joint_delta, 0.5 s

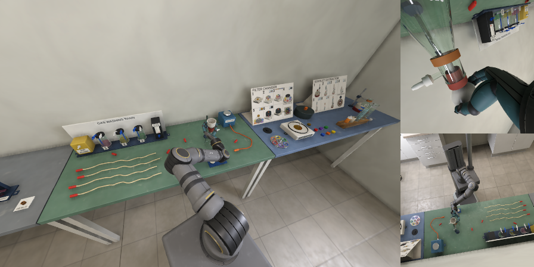R joints -13 81 -58 107 20 -97 -49, 540 -288 191, 62 -66 43, 73 68 -1, 49, tips 8 8 104, 16 69 105, 2 70 105. Torso joints 546. Base. Camera 9 116 724, 63 -38 -68, -52 -86 0

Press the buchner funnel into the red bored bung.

R491489486516485506507487t503510499i502493499m501496499 B500500500
